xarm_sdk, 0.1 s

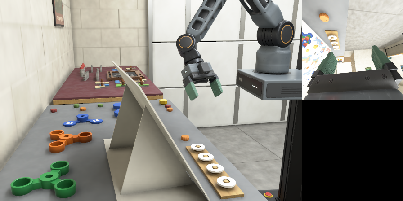R 426 308 152, -27 54 -80, -90 -45 0, 94. Base. Camera 645 1201 360, -4 -97 -25, -100 4 -1
arm.set_servo_cartesian([426.3, 308.1, 151.8, 180.0, 37.2, -63.5])
arm.set_gripper_position(850)
base.move(0.0, 0.0, 0.0)

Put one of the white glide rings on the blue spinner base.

arm.set_servo_cartesian([448.7, 364.7, 127.1, 181.1, 41.7, -70.4])
